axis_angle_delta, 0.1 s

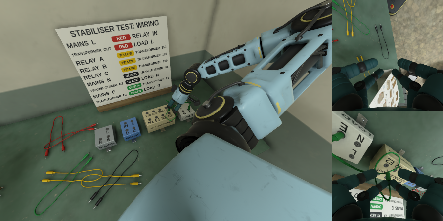R 291 -437 134, 31 13 -94, -10 99 11, 33, tips 19 -24 109, 19 24 109, -19 11 130, -19 -6 128. L 459 332 331, 0 0 -100, -67 74 0, 32, tips 19 24 109, 19 -24 109, -19 -17 131, -19 16 131. Base. Head -57 50. Camera 93 -65 617, 34 -54 -77, -84 -54 0

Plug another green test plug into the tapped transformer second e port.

right position: 0.0 -0.1 -0.2; rotation: -0.63 0.77 0.04 0.2; index: 0.0 0.0 0.0; middle: 0.0 -1.6 -0.8; ring: 0.0 1.3 -0.7
left position: 0.0 0.0 0.0; gripper: 3.2; thumb: 0.0 0.0 0.0; index: 0.0 0.0 0.0; ring: 0.0 0.0 0.0
